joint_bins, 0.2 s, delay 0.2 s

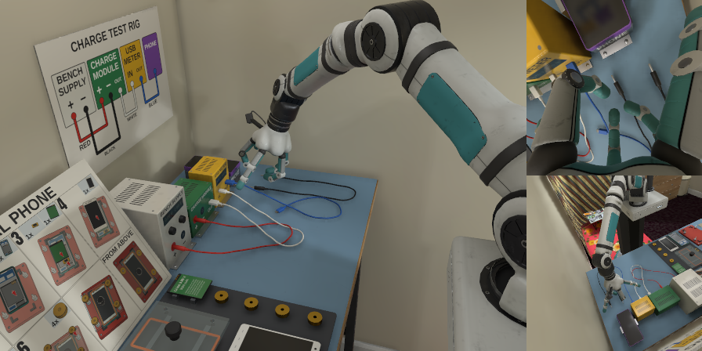R joints 45 55 68 24 47 111, 645 -462 53, 34 6 -94, -93 -14 -34, 30, tips 0 -23 133, 113 -37 129, 14 18 132, -13 18 133, -113 -36 129. Torso joints 647. Base. Camera 272 520 647, 30 -81 -50, -94 -33 -4

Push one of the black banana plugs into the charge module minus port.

128 133 128 129 123 128 48 128 128 128 128 128 128 128 128 128 128 128 128 128 128 128 128 128 128 128
